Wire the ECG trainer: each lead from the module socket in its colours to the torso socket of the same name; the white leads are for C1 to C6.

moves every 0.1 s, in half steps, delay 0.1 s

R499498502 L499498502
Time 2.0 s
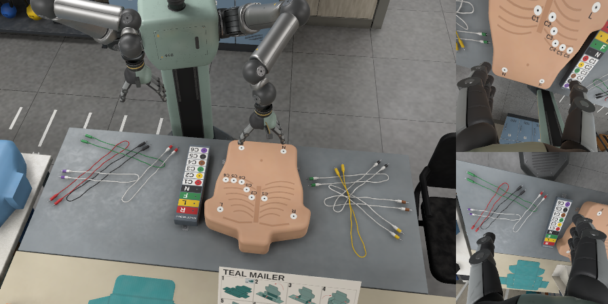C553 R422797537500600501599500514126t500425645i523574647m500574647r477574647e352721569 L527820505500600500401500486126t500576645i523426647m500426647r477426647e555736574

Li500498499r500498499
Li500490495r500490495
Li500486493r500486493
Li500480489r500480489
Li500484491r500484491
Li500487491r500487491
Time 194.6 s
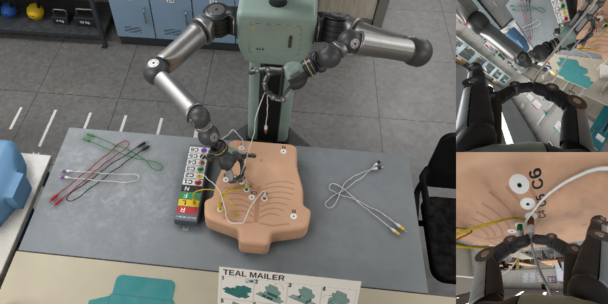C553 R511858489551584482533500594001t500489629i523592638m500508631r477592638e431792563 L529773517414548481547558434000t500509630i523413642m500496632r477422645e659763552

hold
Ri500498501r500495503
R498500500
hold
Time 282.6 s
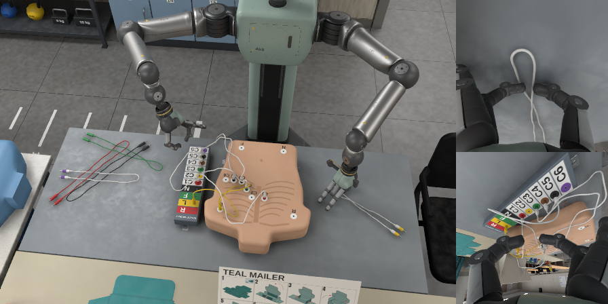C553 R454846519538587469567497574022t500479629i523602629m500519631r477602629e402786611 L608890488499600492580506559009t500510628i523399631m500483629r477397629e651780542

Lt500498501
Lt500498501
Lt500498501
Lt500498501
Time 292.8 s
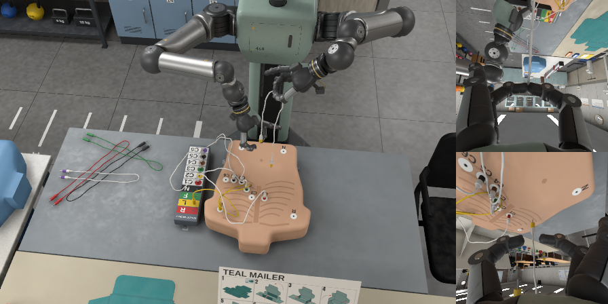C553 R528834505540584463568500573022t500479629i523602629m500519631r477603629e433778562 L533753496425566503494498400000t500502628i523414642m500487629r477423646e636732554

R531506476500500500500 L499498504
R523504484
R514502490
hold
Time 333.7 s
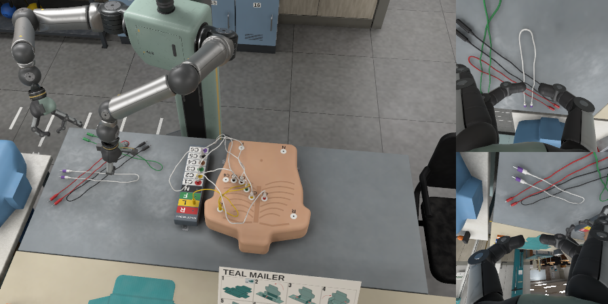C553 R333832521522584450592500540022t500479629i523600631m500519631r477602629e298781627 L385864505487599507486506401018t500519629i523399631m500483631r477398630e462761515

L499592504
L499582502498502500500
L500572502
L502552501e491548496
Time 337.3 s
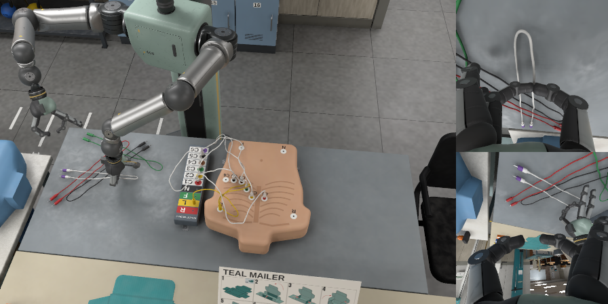C553 R333831521522584450592500540022t500479629i523600631m500519631r477602629e298781627 L383878506487599507484505401000t500510629i523414641m500496631r477415643e459770514

L483424506i500504502
L478416510i500503501r500495497
L470412512500500502500i500502501m500511493
R507498502 L466412513i500502501e480454526
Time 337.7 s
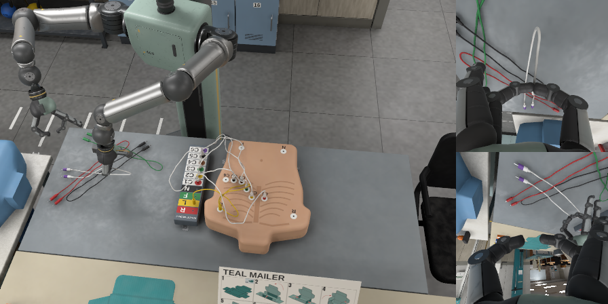C553 R333832521522584450592500540022t500479629i523600631m500519631r477602629e298781627 L378861507486599507484505401000t500510629i523419644m500496632r477414642e458761517

R510498506500500498500 L464412511500502502500i500503501e475452531
R512500507 L464412511501502504500i500502501
R514500507499500496500 L464412513501502504500
R518498508499500496500 L466414513501504504500i500501500
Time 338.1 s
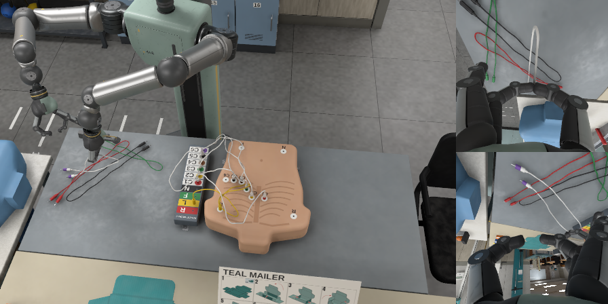C553 R335832522523583450592498540022t500479629i523600631m500519631r477602629e297782628 L370841510484598508483505402000t500510629i523421645m500496632r477412640e454751524

R523500509499498494500 L468412512501504506500
R525500510499498494500 L472412511501504506500
R532502513499498494500 L476406510500506508500t500493496m500512492
R543510514499498496500 L475394508503506512500t500492495m500514491
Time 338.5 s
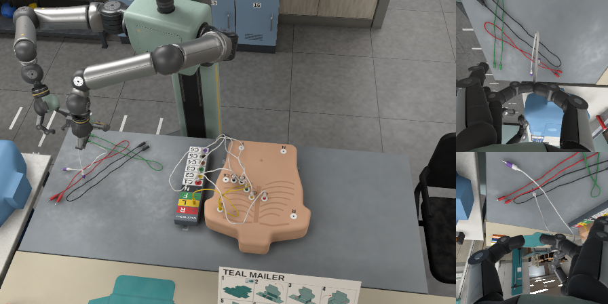C553 R339830524531581450590492542022t500479629i523600631m500519631r477607624e297782631 L364824511481598507477503403000t500510629i523422645m500496632r477421646e452743529

R551518514498500500500r500496504 L483386508507502511500t500491494m500515489r500491495
R546506511498500499500 L500400506504504509500t500489493m500517487
R550502512497498495500r500497502 L506398500503506512500t500492496i500501501m500512492
R557500513496496493500r500499501 L506392499501508512500t500493496m500511493
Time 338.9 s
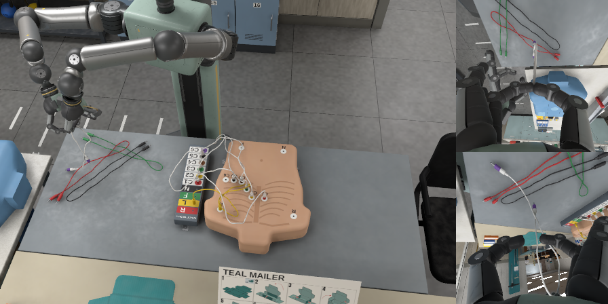C553 R349833527535579449589489544022t500479629i523600631m500519631r477603629e297784632 L361801512473596510473503404000t500510629i523422645m500496632r477413641e454734535

R565500513496492493500 L506384500499510515500r500499499
R573498511496488493500 L511380501499512515500
R579496503495484497500 L528382497498512515500t500492495i500499499m500513491
R581494496496480499500 L546386493496512516500t500491494m500515489r500501501
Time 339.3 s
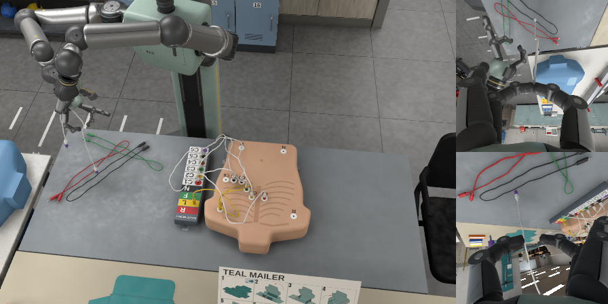C553 R364833529542576450585487551022t500479629i523600631m500519631r477603629e297785629 L364775512464593512464498407000t500510629i523423646m500496632r477412641e459725541

R583492486497476503500e509494436 L567392489495512514500t500490493m500517487r500503502
R579490478497474505500e513488427 L583406487495512512500t500489492m500518486
R570488474498474509500 L592422487494510510500t500489493m500517487r500500499
R563488472499476511500 L596436487494508508500t500493496i500501501m500512492r500500499
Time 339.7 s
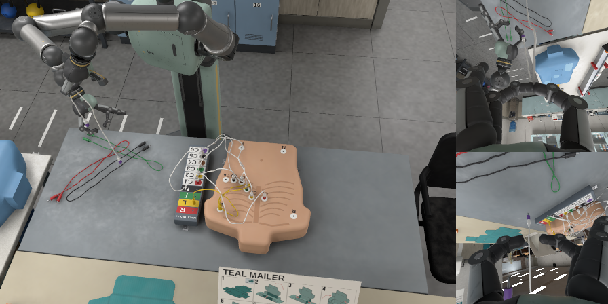C553 R383831524548577458573492568022t500479629i523600631m500519631r477603629e300783613 L382752509456589511456490411000t500510629i523422645m500496632r477415642e475716544

R552486470499476511500 L592456487495508505500m500511492r500501500
R546486470501478512500 L588470488497506505500r500505502
R538488470501482512500 L578486491497504503500r500506503
R533490473500482510500 L572496490498504500500r500506503
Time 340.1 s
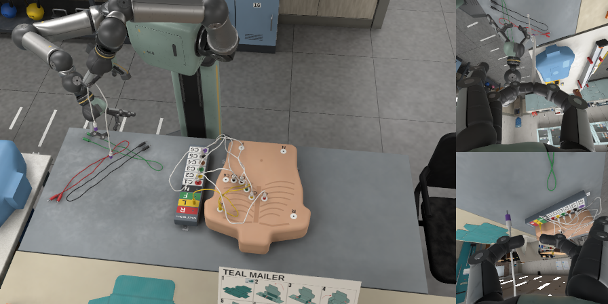C553 R391829518548581465562496578022t500479629i523600631m500519631r477603629e307779597 L398747506454588510453486413000t500510629i523423646m500496632r477418643e492713546

R525490477500484508500 L560500493500502500500r500504502
R518492483500488508500 L547500497i500499499
R514494488500492506500 L534498498
R510496491501494504500 L527498500
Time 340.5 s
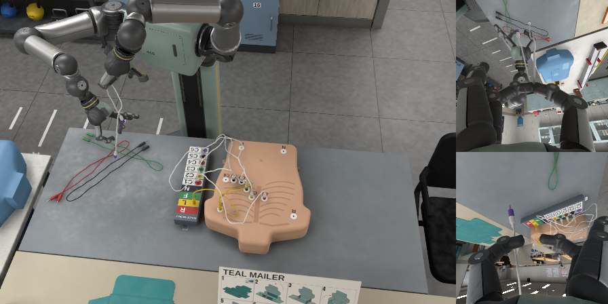C553 R396827514547583470555500584022t500479629i523600631m500519631r477603629e312776589 L409747504453588511453486413000t500510630i523423645m500496632r477422645e500713546

L515500501
hold
hold
hold
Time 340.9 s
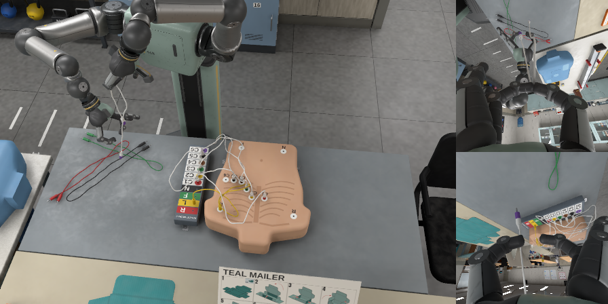C553 R396827513546584471553499585022t500479629i523600631m500519631r477603629e313775588 L411747504454588511453486413000t500510629i523422645m500496632r477422645e502713547

hold
hold
R501498504 L501498504
hold
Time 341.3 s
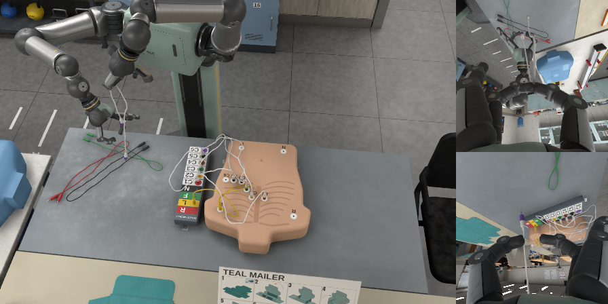C553 R396827513547584471553499585022t500479629i523600631m500519631r477603629e313775588 L411747504454588511453486413000t500510630i523422645m500496632r477422645e501713547

hold
R500498502
hold
hold
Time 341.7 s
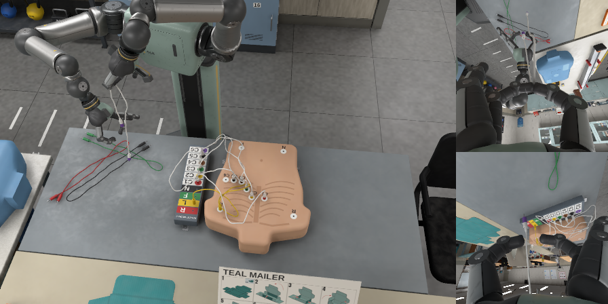C553 R396827513547584471553499585022t500479629i523600631m500519631r477603629e313775588 L411747504454588511453486413000t500510630i523422645m500496632r477422645e501713547

B499502500
B494509503
B488519506
R509496504499500502500 L514496505499500502500 B483529508
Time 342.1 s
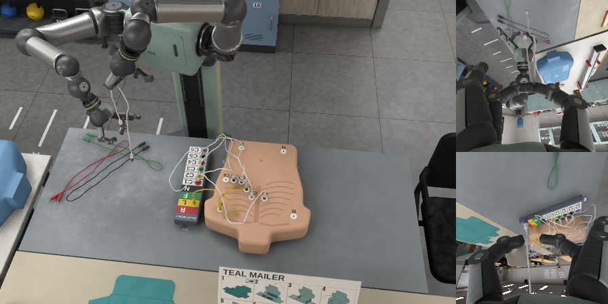C553 R400827514547583472553499585022t500479629i523600631m500519631r477603629e318775588 L414748504454588511453486413000t500510629i523422645m500496632r477422645e507713548

B478538511
B473545513
B469550515
B467554516
